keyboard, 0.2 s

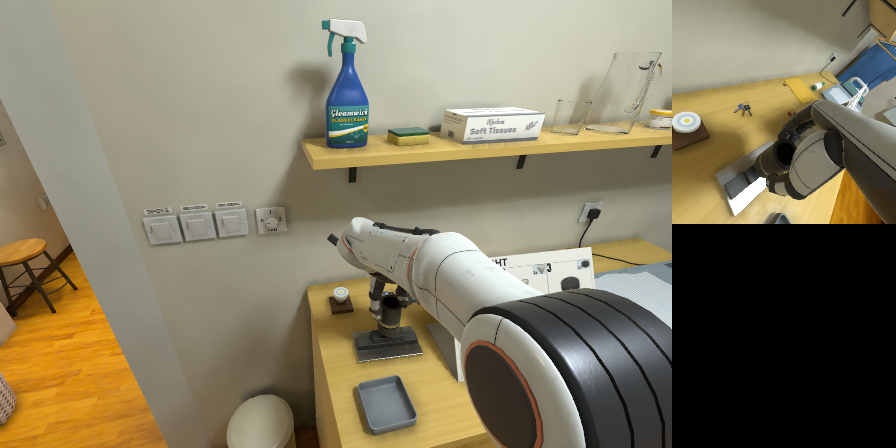R 142 572 606, -1 100 1, 79 0 62, 67, tips 21 22 177, 34 110 178, 9 111 178, -14 57 94, -30 55 85. Base. Camera 1599, 0 48 88, 100 0 0

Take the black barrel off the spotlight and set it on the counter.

> d1 w1 e20
